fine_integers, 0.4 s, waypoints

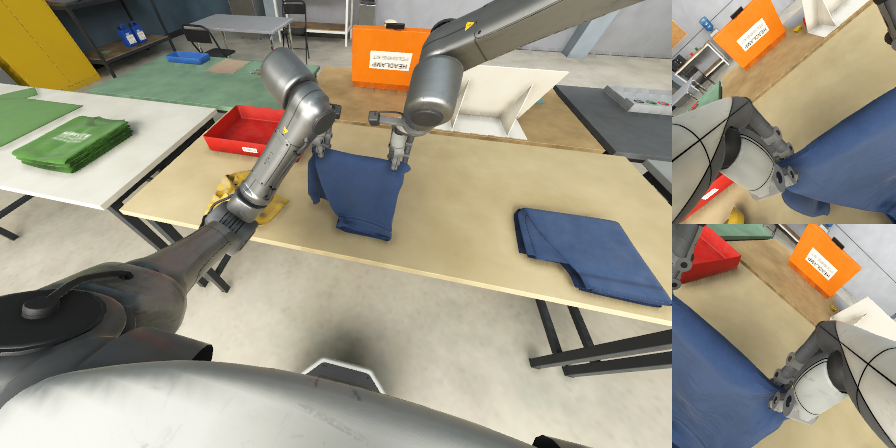R 640 -24 229, 0 0 -100, 100 8 0, 4, tips 16 33 135, 26 51 135, 9 54 137, -11 52 131. L 646 168 229, 0 0 -100, -100 8 0, 3, tips 16 -35 134, 25 -54 136, 8 -56 137, -11 -53 132. Base. Head 13 52. Camera 130 16 587, 60 14 -79, 22 -98 0
63976,-2387,22854,21215,23101,-10,390,1554,3261,13476,2563,5121,13477,928,5420,13671,-1148,5227,13135,64621,16836,22928,-21334,23028,-44,309,1610,-3546,13378,2504,-5391,13560,780,-5559,13667,-1110,-5283,13227,0,0,0,2215,9021

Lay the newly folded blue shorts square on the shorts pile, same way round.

61615,-2290,27933,21208,23135,-70,53,2054,7057,11920,1997,3418,12606,563,4213,13004,-1119,4722,12888,62234,16968,27986,-21343,23037,-41,0,2007,-6761,12003,1966,-3366,12549,564,-4268,13005,-1101,-5181,13143,-5,0,-1,2188,9020
